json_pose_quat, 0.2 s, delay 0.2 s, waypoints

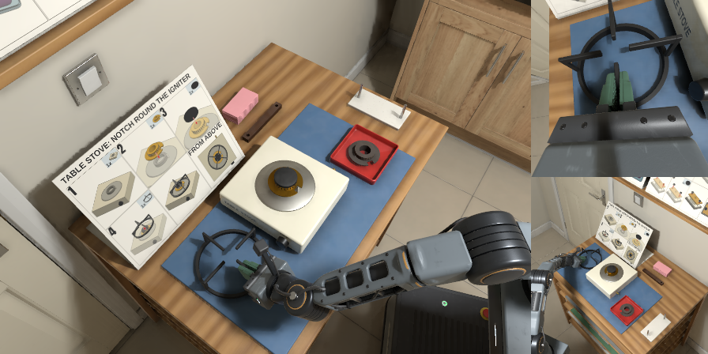R 737 130 915, 76 -35 -55, -42 -91 0, 6. Camera 609 446 1825, 14 -53 -84, -97 -26 0
{"arm": {"position": [0.737, 0.130, 0.915], "rotation": [0.101, 0.860, -0.187, 0.464], "gripper": 0.006}}

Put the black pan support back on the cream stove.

{"arm": {"position": [0.736, 0.130, 0.946], "gripper": 0.000}}
